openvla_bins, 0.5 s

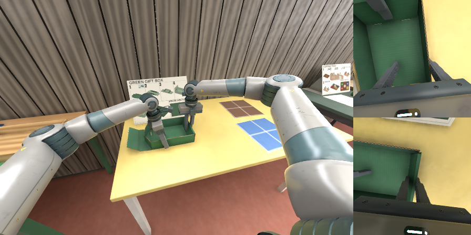R 73 66 738, -2 82 57, 97 -12 21, 20. L -68 130 681, 22 77 60, 25 55 -80, 88. Base. Head -17 35. Camera 516, 0 -82 -58

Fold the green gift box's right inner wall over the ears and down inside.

131 127 128 123 117 143 18 128 129 128 128 128 128 175 128 128 128 128 128
